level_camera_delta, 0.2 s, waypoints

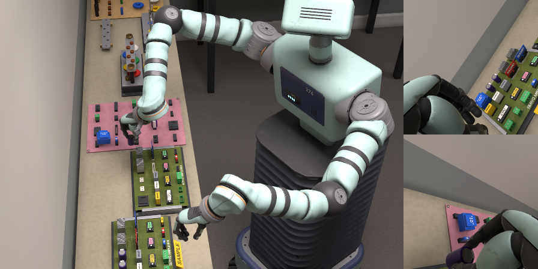R -224 1250 1370, 0 100 2, -79 -1 62, 10, tips 13 23 104, 14 52 105, 6 38 53. L -25 1136 893, 0 100 0, 99 0 -14, 10, tips 13 -28 105, 18 -51 105, 4 -51 106. Base. Camera 2160, 0 67 74, 100 0 0

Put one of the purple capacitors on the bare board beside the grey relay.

R518508450500500501490t501510498i501490497m500500500 L500500500500500500499i500500501m500500500 B500500500
